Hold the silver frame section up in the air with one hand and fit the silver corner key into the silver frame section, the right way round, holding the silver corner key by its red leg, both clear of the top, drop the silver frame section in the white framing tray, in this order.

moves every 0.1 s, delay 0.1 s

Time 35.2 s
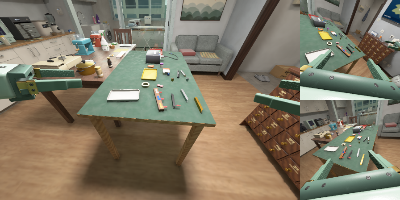C541 R575538304459530586590497544110e630569212 L448536315574530560566484426110e375580260

hold
R500502500 L500502500
R500508501e501506500 L500508501e490497489
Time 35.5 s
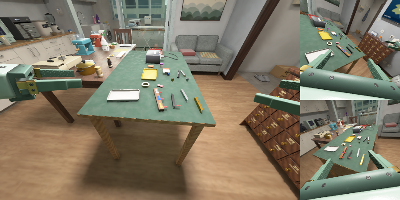C541 R575538304459530586590497544110e630569212 L448536315574530560566484426110e375580259

R500516501e502513501 L500517504499500500500e485499488
R500524503499500500500e503521503 L501527508497500500500e491511497
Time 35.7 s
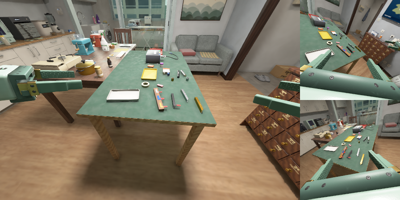C541 R575539302459530586590497544110e630569211 L447536315574531560566484426110e372576255

R502533508497500501500e501526505 L503536513496500501500e500523504
R502540511496500501500e499528505 L503541514496500501500e503527503
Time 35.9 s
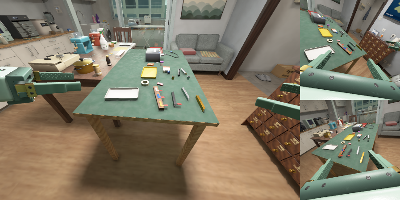C541 R575540301459531586590498544110e630569208 L447539314574533559566482427110e371576252

R502539510496500501500e500526505 L502538511496501501500e502526503
R502535510496500500500e501524506 L501534510496500500500e502524505
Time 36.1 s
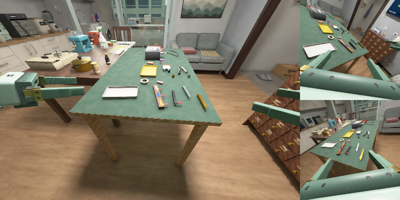C541 R574544300459534585590500544110e629570206 L447543314574535557566480427110e371576250

R502533509496500500500e501522507 L502531509496500501500e501522506
R501530508497500501500e501521507 L502529508497500501500e501520506
